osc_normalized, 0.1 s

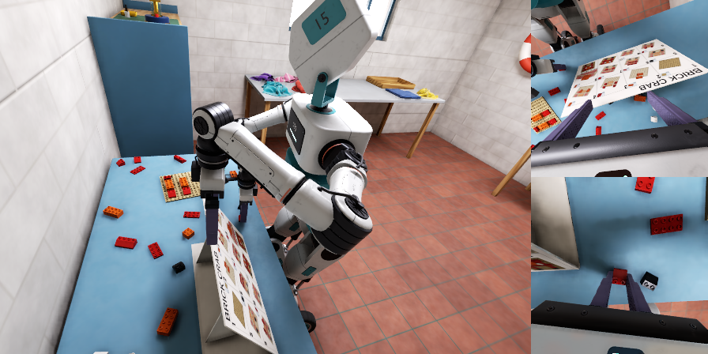R 305 43 781, -1 0 -100, -3 -100 0, 30. L 420 339 1070, 0 0 -100, 0 100 0, 128. Base. Camera 407 799 1533, -18 -80 -58, -98 14 12

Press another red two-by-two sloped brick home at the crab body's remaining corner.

[0.000, 0.000, 0.034, 0.000, 0.000, 0.000, 1.00, 0.000, 0.000, 0.000, 0.000, 0.000, 0.000, -1.00, 0.000, 0.000, 0.000]
